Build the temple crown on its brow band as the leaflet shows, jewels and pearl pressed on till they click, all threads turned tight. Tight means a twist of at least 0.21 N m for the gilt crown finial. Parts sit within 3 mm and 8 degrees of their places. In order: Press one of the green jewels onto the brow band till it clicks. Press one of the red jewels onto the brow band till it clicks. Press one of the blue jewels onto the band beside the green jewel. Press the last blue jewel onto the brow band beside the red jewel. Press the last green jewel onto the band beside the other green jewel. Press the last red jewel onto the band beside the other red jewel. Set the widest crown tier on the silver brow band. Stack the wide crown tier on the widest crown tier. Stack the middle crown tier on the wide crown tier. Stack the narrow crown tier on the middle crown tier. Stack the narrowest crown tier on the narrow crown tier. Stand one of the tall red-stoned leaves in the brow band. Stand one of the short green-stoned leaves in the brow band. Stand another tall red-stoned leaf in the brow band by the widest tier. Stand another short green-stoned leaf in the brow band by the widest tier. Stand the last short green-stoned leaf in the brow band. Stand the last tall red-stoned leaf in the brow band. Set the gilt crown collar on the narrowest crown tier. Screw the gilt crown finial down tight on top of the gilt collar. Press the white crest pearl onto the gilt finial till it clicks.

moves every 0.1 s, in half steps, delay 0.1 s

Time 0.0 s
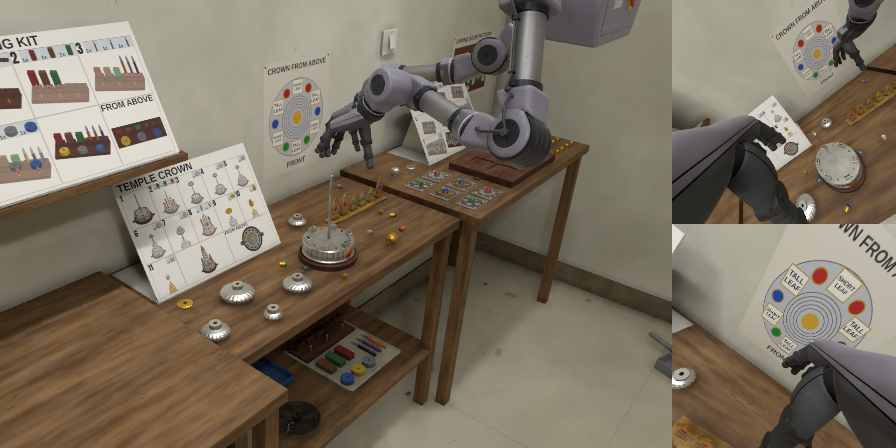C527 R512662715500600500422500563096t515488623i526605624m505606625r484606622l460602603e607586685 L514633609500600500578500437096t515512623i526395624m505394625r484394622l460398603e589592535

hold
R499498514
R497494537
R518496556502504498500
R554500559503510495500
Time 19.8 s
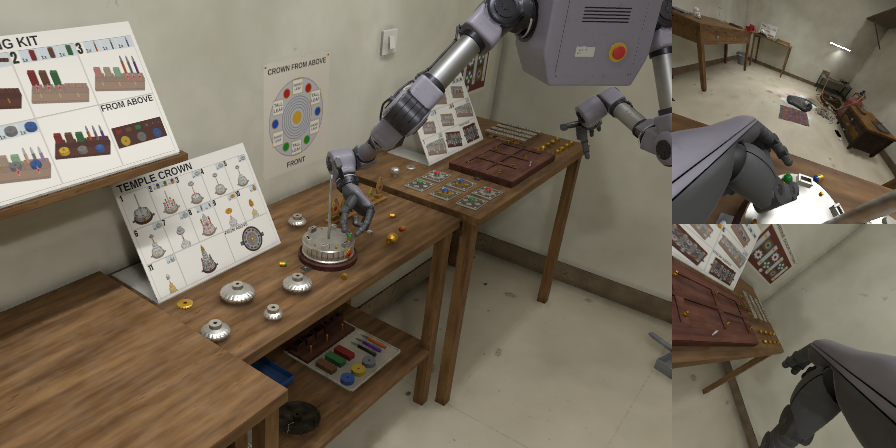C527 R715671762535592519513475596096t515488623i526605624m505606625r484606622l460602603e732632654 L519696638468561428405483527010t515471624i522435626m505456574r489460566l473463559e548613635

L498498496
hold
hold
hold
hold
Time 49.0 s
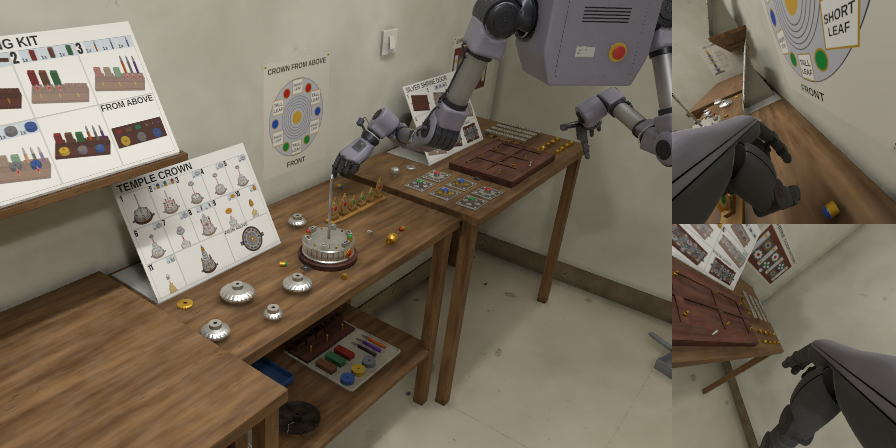C527 R715671762535592519513475596096t515488623i526605624m505606625r484606622l460602603e732632654 L514701745473595517564504577017t515476624i522431625m505457574r489460566l473462559e580640686

L519536549531464510500
L513522529518480507500
L505508507506492502500
hold
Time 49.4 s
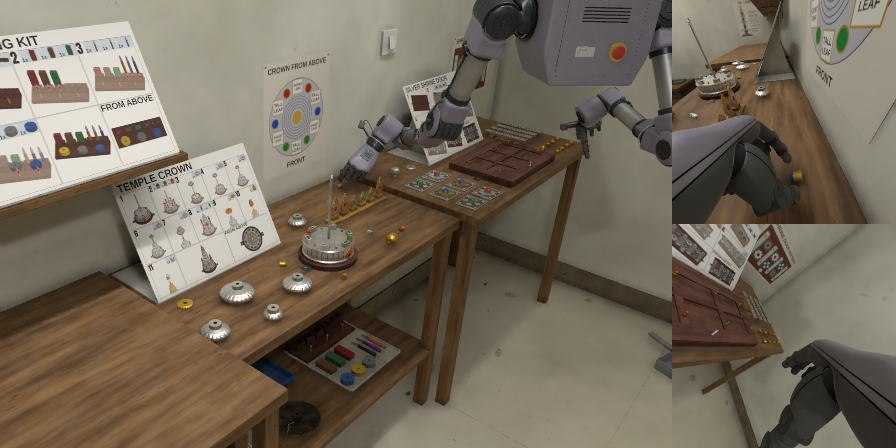C527 R715671762535592519513475596096t515488623i526605624m505606625r484606622l460602603e732632654 L517708755460588527543491590017t515476624i522431625m505457574r489460566l473462559e584638699

L498500499
L497502500
L491510498
L487518497500502500500
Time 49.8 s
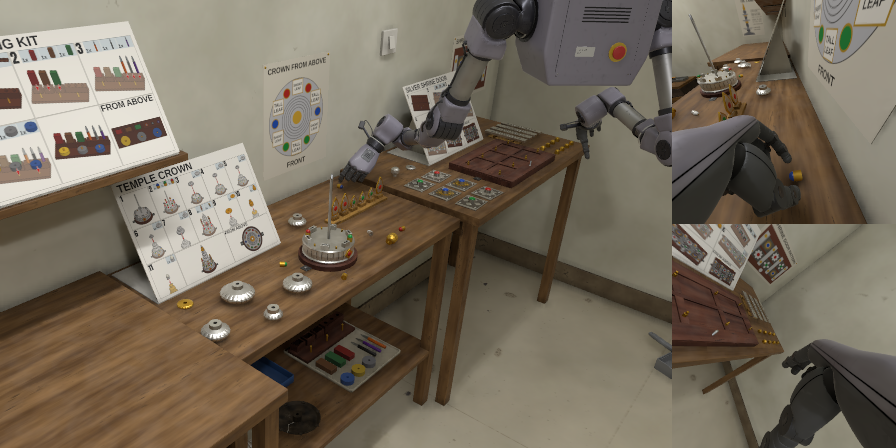C527 R715671762535592519513475596096t515488623i526605624m505606625r484606622l460602603e732632654 L517708755460588527542491590017t515476624i522431625m505457574r489460566l473462559e584638699

L484522497
L487520497
L491518498
L497514500
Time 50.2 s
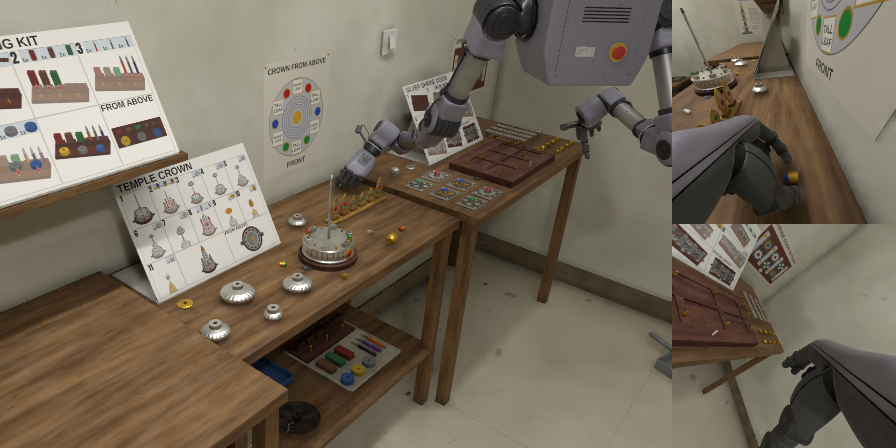C527 R715671762535592519513475596096t515488623i526605624m505606625r484606622l460602603e732632654 L514712755461588528543491590017t515476624i522431625m505457574r489460566l473462559e583637701

L500510503
L500508500
hold
hold
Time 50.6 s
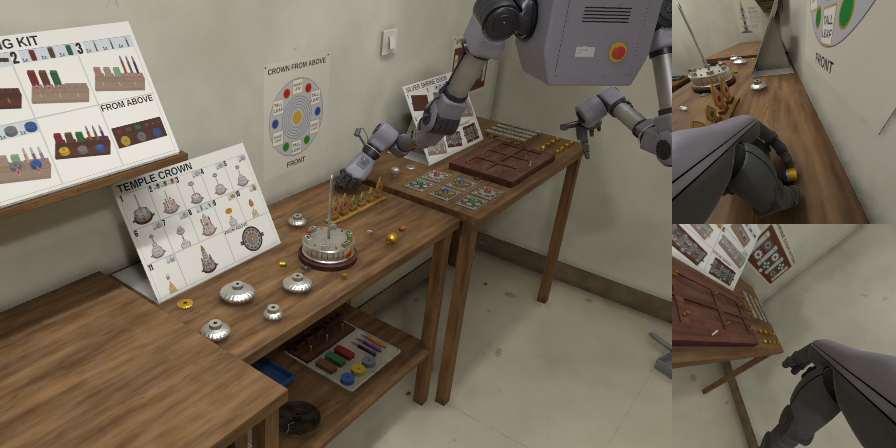C527 R715671762535592519513475596096t515488623i526605624m505606625r484606622l460602603e732632654 L514715755461588528542491590017t515476624i522431625m505457574r489460566l473462559e582636703

hold
Li500500501
Lt500497500
Lt500494500i500503500
Li500505500
Lt500495500i500505500
L502502501t500496500i500505500
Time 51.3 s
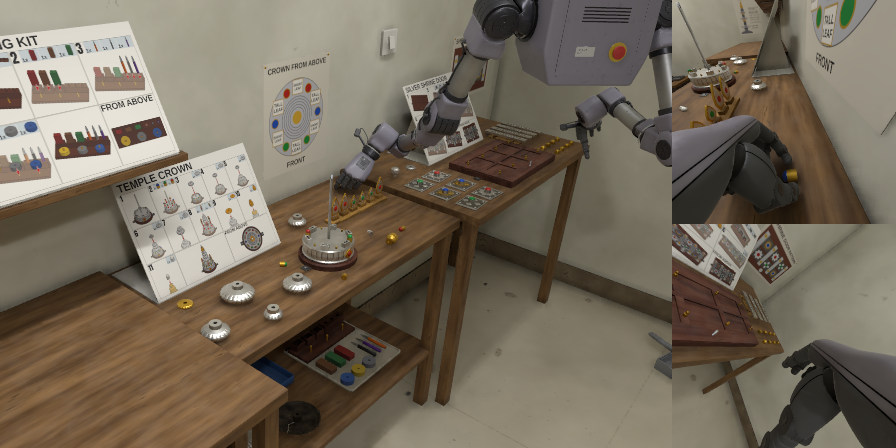C527 R715671762535592519513475596096t515488623i526605624m505606625r484606622l460602603e732632654 L514715755460588528542491590011t515471624i522434626m505457574r489460566l473462559e582636703

Lt500496500i500506500
Lt500496500i500506500
Lt499495500i499506500
Lt499495500
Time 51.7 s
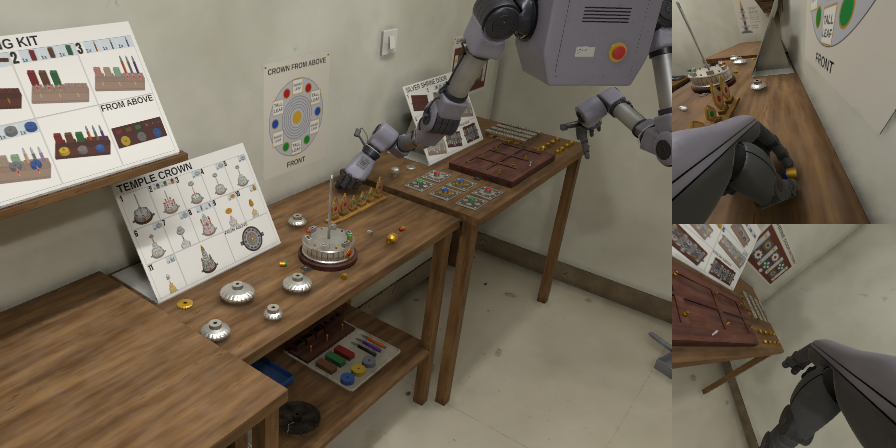C527 R715671762535592519513475596096t515488623i526605624m505606625r484606622l460602603e732632654 L514715755460588528543491590004t516468625i522440626m505457574r489460566l473462559e582636703

L501502498500502500500t500496498i500505498
Lt501491497i499509496m500500498r500500498l500500498
L501504498500500500500t501487495i499514494m500500497r500500497
L500498500t501486495i499512495m500500497l500500497
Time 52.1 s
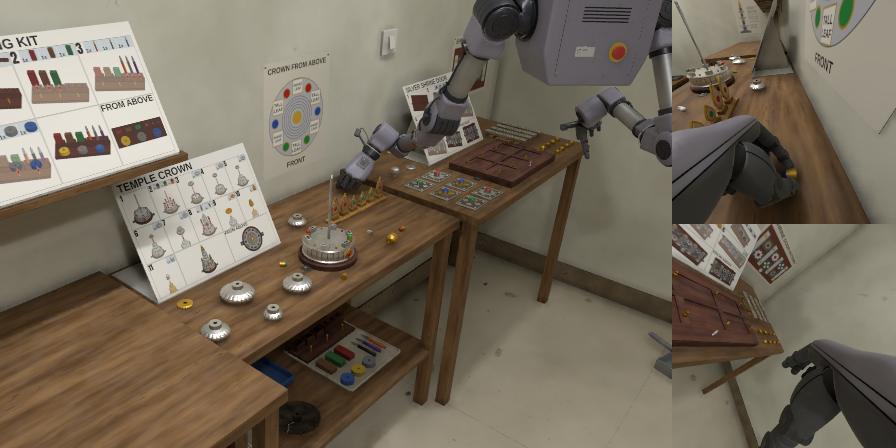C527 R715671762535592519513475596096t515488623i526605624m505606625r484606622l460602603e732632654 L514715755461587528543490590002t515467625i521442626m505456574r489460566l473462559e582636703

L500480497496504502500m500500497r500500497
L498458493491510505500t502489497i499510497m500500497r500500497l500500498
L493448486481524513500t503493499i499507498m500500497l500500498
L489450478471536520500t504492498i499508497m500500497r500500497l500500498
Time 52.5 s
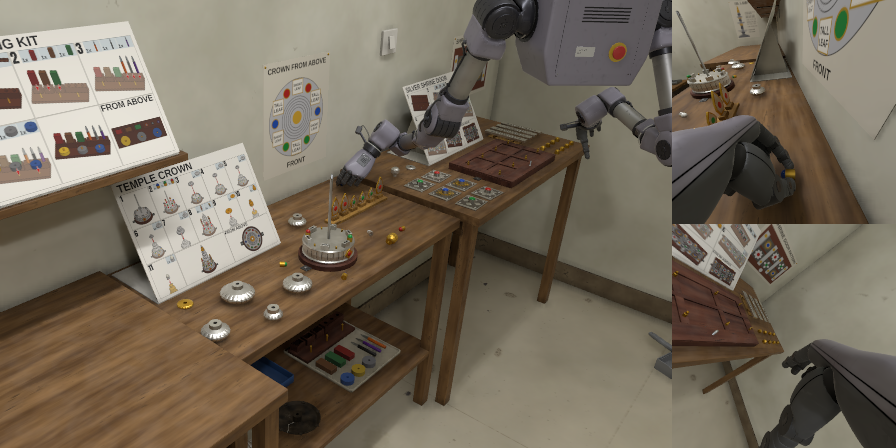C527 R715671762535592519513475596096t515488623i526605624m505606625r484606622l460602603e732632654 L514711754460588527546494588001t513465624i521443625m505456570r489460562l473462556e583637700

L489454466464542525500t504491497i499510496m500500497l500500498
L486456457463544526500t503489497i499511496m500500497r500499497l500499498
L483460445463544526500t503487496i499512496m500500497l500499498
L482460436464544525500i499512495r500499498l500499498
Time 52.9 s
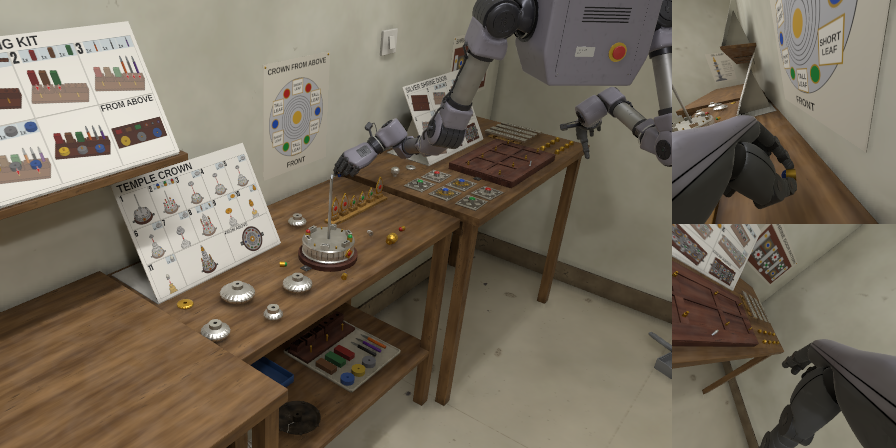C527 R715671762535592519513475596096t515488623i526605624m505606625r484606622l460602603e732632654 L512701749454587520565518574001t515466624i521443625m505456566r489460559l473462554e584641687

L486462429466544526500t503487496m500499498r500499498
L485466420466546526500l500499499
L487468412464546525500r500499499
L488470407464544525500
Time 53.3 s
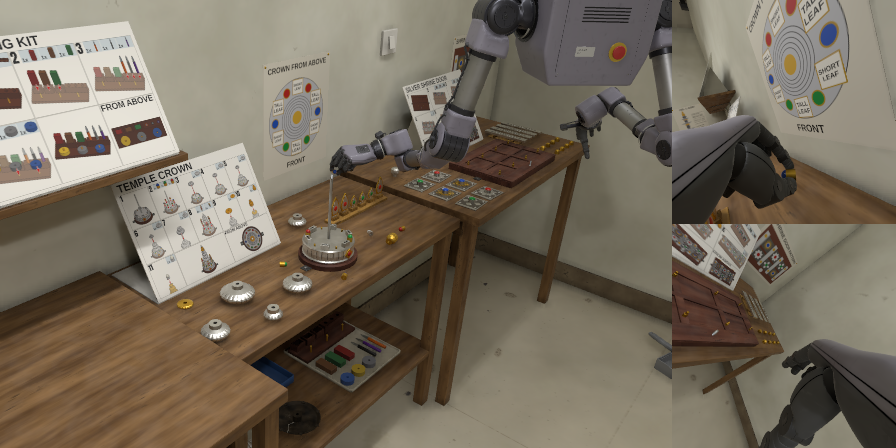C527 R715671762535592519513475596096t515488623i526605624m505606625r484606622l460602603e732632654 L508692733443581514579549537001t514466624i521443625m505456563r488458556l473461552e582641663

L492472403464544525500
L494476400464544525500
L495480395464544525500
L497484394466544526500
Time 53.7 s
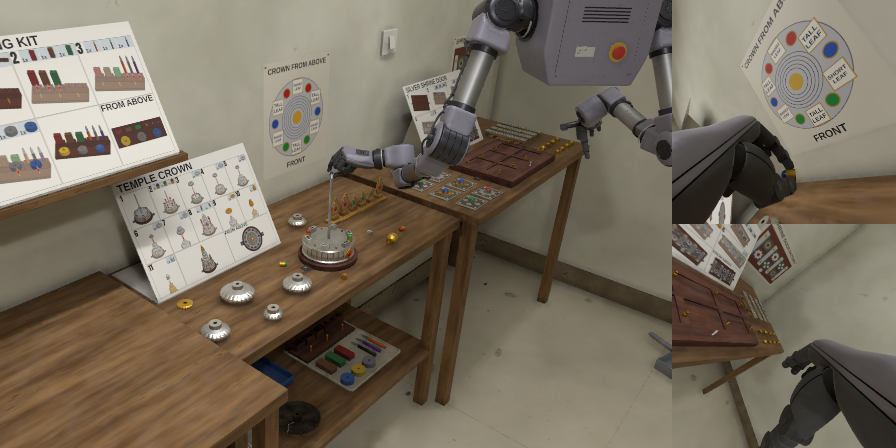C527 R715671762535592519513476596096t515488623i526605624m505606625r484606622l460602603e732632654 L506686713433573513574568496001t514466624i521443625m505455563r488458556l472460551e576631636

L502488393466544526500
L505490393464544525500
L507494397464544525500
L509498401465544523500
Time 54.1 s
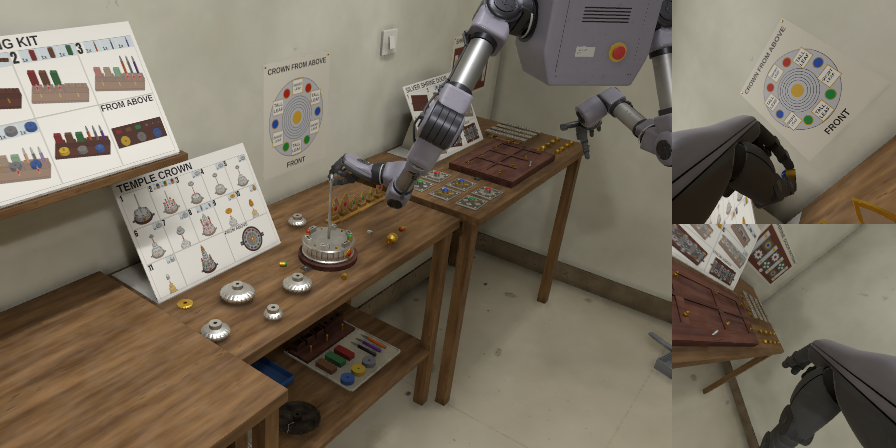C527 R715671762535592519513476596096t515488623i526605624m505606625r484606622l460602603e732632654 L506682690425564518552573456001t514466624i521443625m505455563r488458556l472460551e566612616

L513504405465542523500
L515506406464544525500
L514510416464542525500t504487496r500499500l500499499
L514516423464542525500
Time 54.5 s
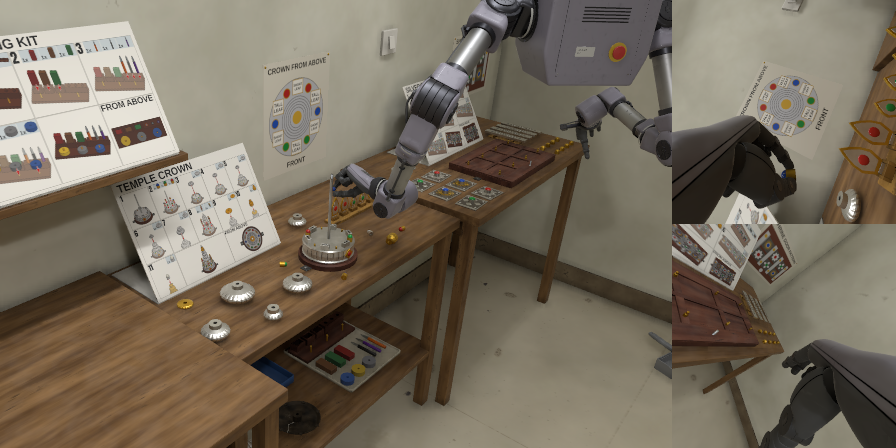C527 R715671762535592519513476596096t515488623i526605624m505606625r484606622l460602603e732632654 L508682670421556527521564426001t514466624i521443625m505455563r488458556l472460551e560598609

L516522430463544524500
L517524439464544522500
L513528449464544525500
L512534460465540523500
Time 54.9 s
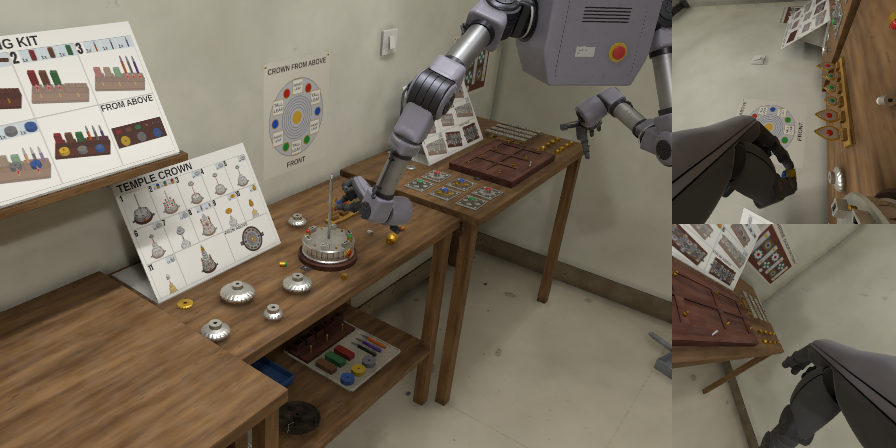C527 R715671762535592519513475596096t515488623i526605624m505606625r484606622l460602603e732632654 L512686656422551538484542411002t515466624i521443625m505455563r488457556l472460550e557593609

L510544475473530517500
L507546482481522510500
L505532491491510505500
hold
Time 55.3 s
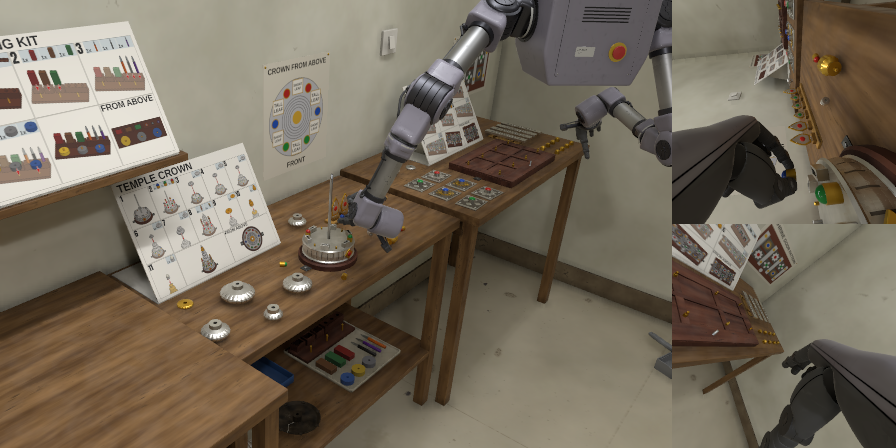C527 R715671762535592519513475596096t515488623i526605624m505606625r484606622l460602603e732632654 L514694649426548546459521411002t515466624i521443625m505455563r488457556l472460550e557597611

Lt504488496i499510496
Lt503492498i499506498
Lt503494498i499505498m500500501r500501501l500501501
Lm500500502r500501502l500501502
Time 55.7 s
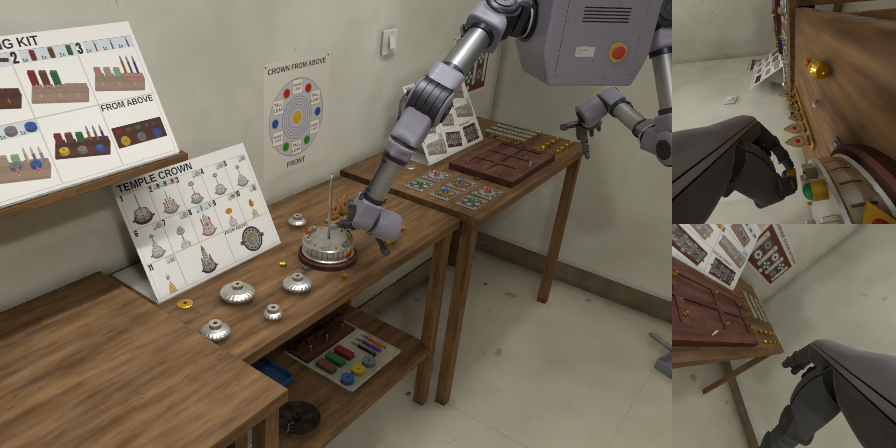C527 R715671762535592519513475596096t515488623i526605624m505606625r484606622l460602603e732632654 L515696649426549546457519412002t516466624i521442625m505455563r488457556l472460550e557599612

L500504500
L500510500t501494498
L502514501501500498500
L502514501
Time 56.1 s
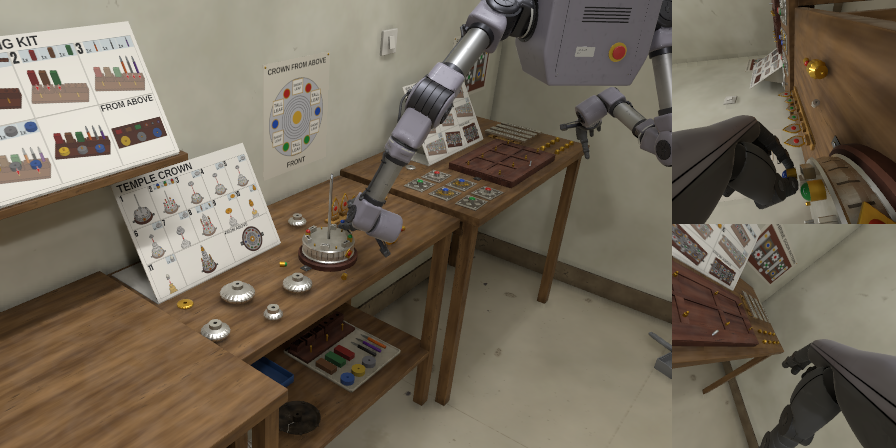C527 R715671762535592519513475596096t515488623i526605624m505606625r484606622l460602603e732632654 L515697649426549546458519412003t517466624i521442625m505455565r488458558l472460552e558600612

L500514500
L500512500
L500510500
L500508500
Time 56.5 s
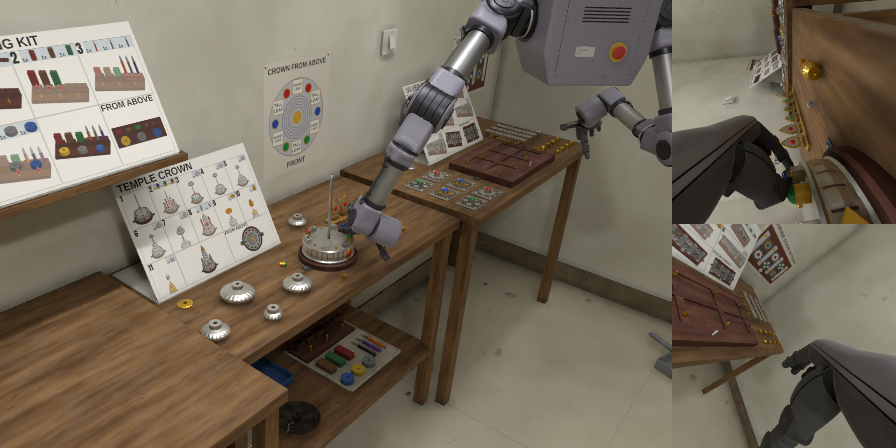C527 R715671762535592519513475596096t515488623i526605624m505606625r484606622l460602603e732632654 L515699649426549547458520412003t516467624i521442625m505455565r488458558l472460552e559603614

L500506500
Lt503492498i500507498r500500501l500500501
Lt504491498i499508498r500501500l500499500
Lt504490497i499509497m500500499r500500499l500500499
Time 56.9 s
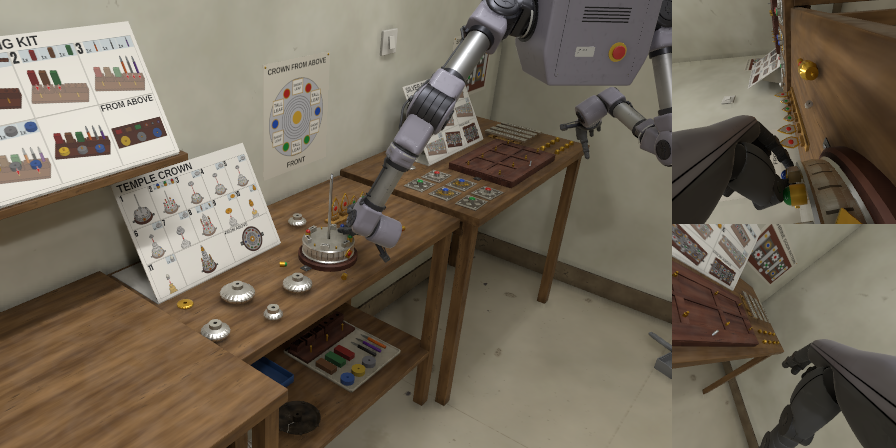C527 R715671762535592519513475596096t515488623i526605624m505606625r484606622l460602603e732632654 L515700649426549546458520411002t514466624i521442625m505455565r488458558l472460552e559604614

Lt504489497i499511496m500500498
L500500500500500500500t505488497i499512496r500499498l500500499
hold
hold
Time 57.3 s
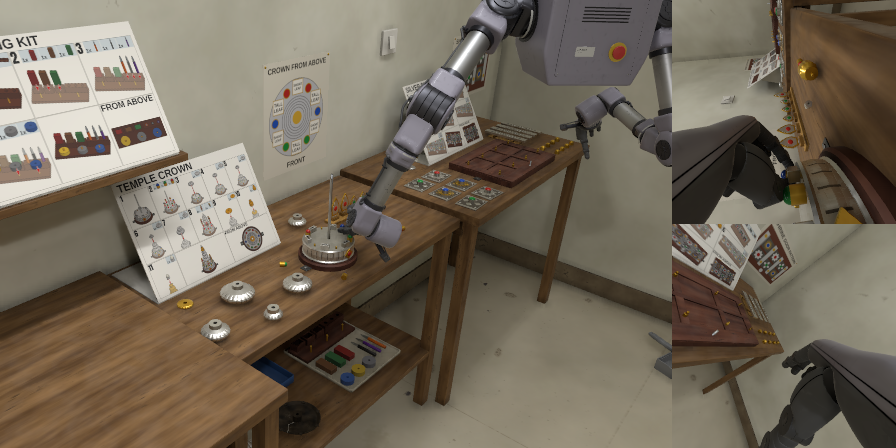C527 R715671762535592519513475596096t515488623i526605624m505606625r484606622l460602603e732632654 L515700649426549546458519411001t514466624i521442625m505455564r488458557l472460552e559603614

hold
L500500500500500500500
hold
hold
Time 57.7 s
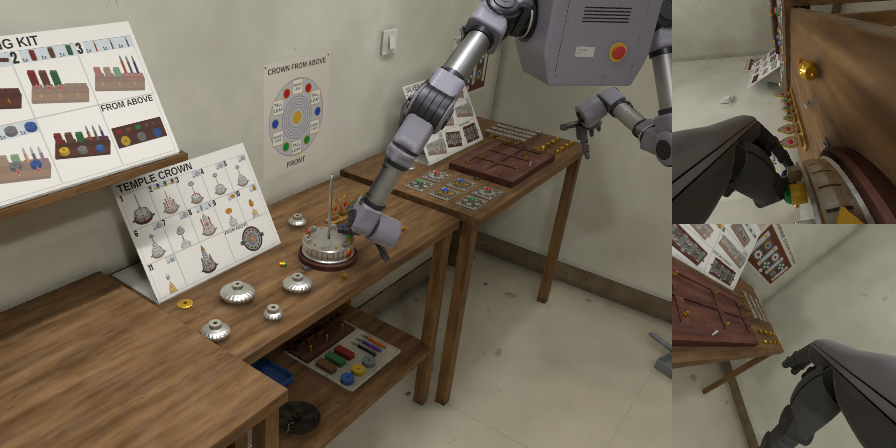C527 R715671762535592519513475596096t515488623i526605624m505606625r484606622l460602603e732632654 L515700649426550546458519411002t515466624i521442626m505455563r488457556l472460551e559603614

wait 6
Lt502493498i499507497
L500502500503500500500t500499500i500501500
L501504498504502501500t500501500i500499500
hold
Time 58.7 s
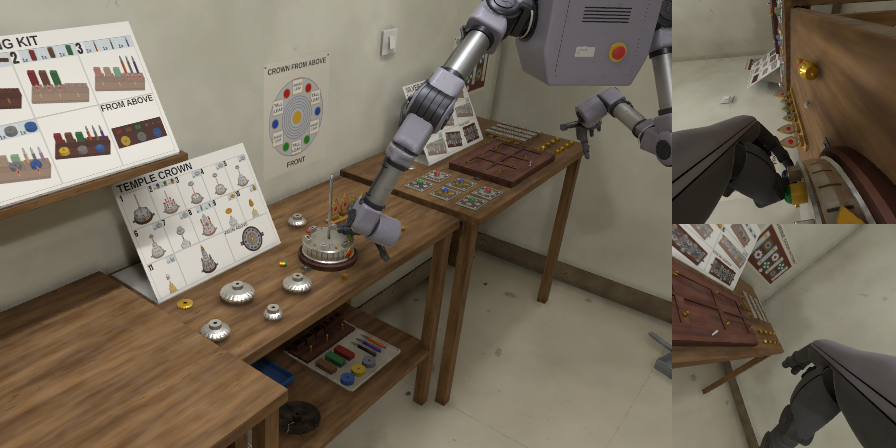C527 R715671762535592519513475596096t515488623i526605624m505606625r484606622l460602603e732632654 L515700649426550546458519411002t515466624i521442626m505455563r488457556l472460551e559604614

Lt502501500i500499500
L500502500500500500500t502502500i500499500
Lt503505500i501496500
Lt503507500i500495500m500501504r500502504l500501503
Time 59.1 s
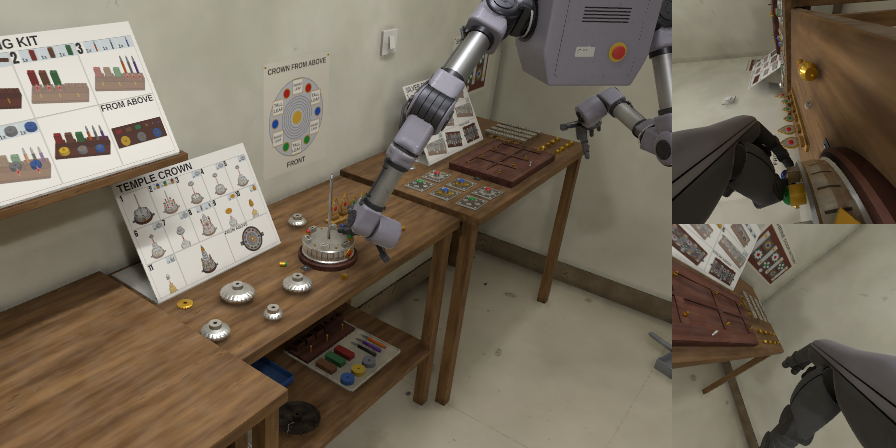C527 R715671762535592519513475596096t515488623i526605624m505606625r484606622l460602603e732632654 L515700649426549546458520412004t513467624i522440626m505455563r488457556l472460551e559604614

L500502497t503507500m500500506r500501505l501502505
Lt503507500m500500506r500501505l501502506
Lt504506500m500500506r500501506
Lt504506500m500501505r500501505l500500503
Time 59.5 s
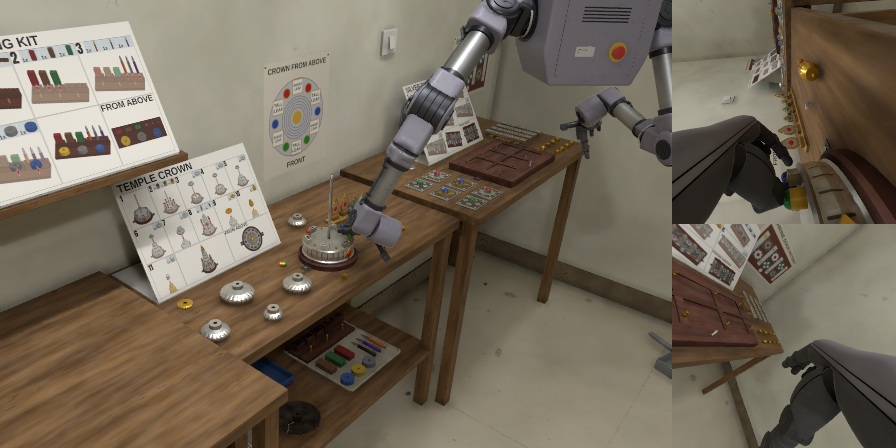C527 R715671762535592519513475596096t515488623i526605624m505606625r484606622l460602603e732632654 L515700650426549546458520412009t513470624i522436626m505456568r488459560l473462556e559604614

Lt505506500r500501504l500500502
L499500492t505507501m500500502
L498496490
L498488490
